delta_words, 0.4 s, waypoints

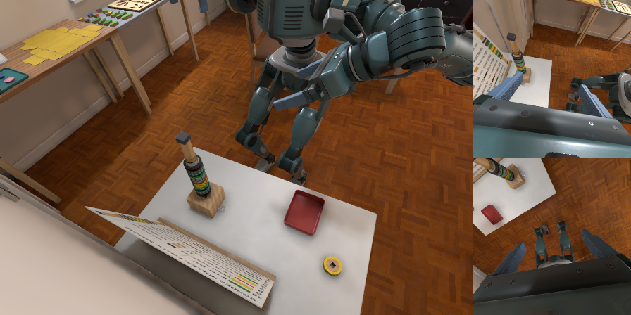R -142 207 674, 0 100 0, -74 0 68, 110. L 94 300 412, -68 61 41, 52 1 85, 110. Base. Camera 728, -7 79 61, 100 8 0

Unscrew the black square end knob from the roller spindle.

R right 0 L right 0 B522527481
